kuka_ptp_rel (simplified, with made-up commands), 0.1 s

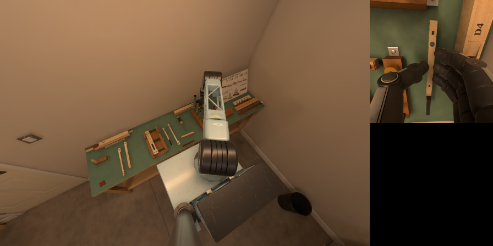R joints 33 90 0 57 4 31 -37, 735 -433 53, 6 1 -100, 100 0 6, 6, tips 0 -17 176, 30 13 178, 0 13 178, -30 13 178. Torso joints 893. Base. Camera -1 170 1229, 45 -24 -86, -47 -88 0

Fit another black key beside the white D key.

PTP_REL {A1 -1.59, A2 -0.95, A3 -0.29, A4 0.85, A5 0.64, A6 -0.10, A7 2.39}
GRIP(0.0)
